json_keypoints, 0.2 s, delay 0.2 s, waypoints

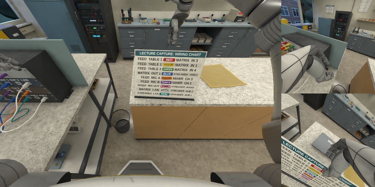R 707 -172 1210, -30 1 -95, 95 -6 -30, 45, tips 14 21 134, 25 81 135, 7 81 135, -12 82 131. L 448 475 1221, 45 -46 -76, -71 -71 0, 16, tips 15 -28 134, 16 -74 135, 7 -46 80, -11 -44 71. Base. Head 0 48. Camera 134 3 1412, 67 0 -74, 0 -100 0
{"right": {"points": [742.4, -173.5, 1324.6, 675.9, -170.1, 1219.7, 737.3, -173.9, 1200.5], "thumb": [13.6, 20.5, 134.0], "index": [24.8, 81.3, 135.3], "middle": [6.6, 81.1, 135.2], "ring": [-11.6, 82.4, 131.4]}, "left": {"points": [393.1, 529.8, 1312.7, 435.0, 462.2, 1221.0, 460.4, 487.6, 1220.9], "thumb": [14.8, -28.0, 134.3], "index": [16.3, -73.7, 135.4], "middle": [6.8, -46.5, 79.7], "ring": [-10.8, -43.7, 71.0]}, "base": [0.0, 0.0, 0.000], "head": [0.001, 0.836]}

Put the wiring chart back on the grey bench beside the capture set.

{"right": {"points": [733.0, -178.0, 1299.3, 668.0, -170.8, 1193.6, 729.7, -176.0, 1175.0], "thumb": [13.5, 20.6, 133.8], "index": [24.7, 81.4, 135.3], "middle": [6.8, 81.5, 135.2], "ring": [-11.6, 82.3, 131.4]}, "left": {"points": [393.2, 530.2, 1312.5, 434.8, 461.7, 1221.5, 460.4, 487.1, 1221.2], "thumb": [14.5, -28.1, 134.2], "index": [16.1, -73.2, 135.3], "middle": [6.7, -46.7, 79.6], "ring": [-10.8, -43.7, 71.1]}, "base": [0.4, -0.6, 0.000], "head": [0.001, 0.833]}
